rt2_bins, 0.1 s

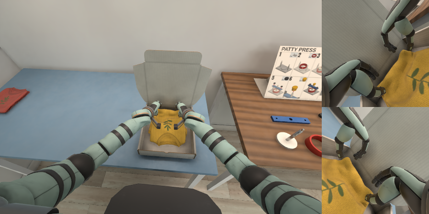R 568 -49 77, 36 12 -92, 88 29 38, 30, tips 12 18 105, 18 60 105, 3 61 105. L 566 66 77, 37 -11 -92, -88 28 -39, 30, tips 13 -18 105, 18 -60 106, 4 -61 106. Base. Head 5 50. Camera 77 7 715, 63 6 -78, 9 -100 0

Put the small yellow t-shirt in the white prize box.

0 125 128 130 128 130 128 161 128 128 128 128 128 128 128 128 128 125 128 130 129 130 128 160 128 128 128 128 128 128 128 128 128 128 128 128 128 128
